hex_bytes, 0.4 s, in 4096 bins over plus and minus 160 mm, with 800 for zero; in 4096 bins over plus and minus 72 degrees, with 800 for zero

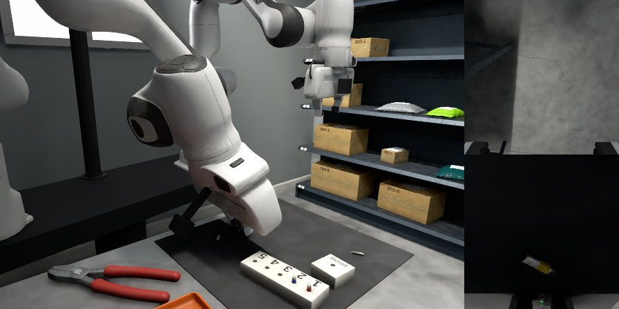R 15 255 504, 30 93 20, -57 0 82, 14. L 251 104 855, 0 100 0, 68 0 73, 80. Camera 270, 0 26 97, 100 0 0

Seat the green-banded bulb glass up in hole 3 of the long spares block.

8067FC80A800800800DB7801802800800800800000
